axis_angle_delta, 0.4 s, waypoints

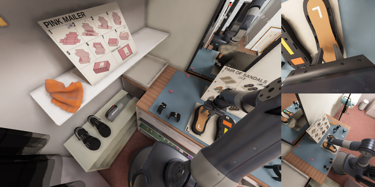R 499 -23 81, 0 0 -100, 0 100 0, 36. Base. Camera 2 196 707, 48 34 -81, 58 -82 0

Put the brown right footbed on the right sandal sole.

position: 0.0 0.0 4.1
base: 0.0 0.0 0.0
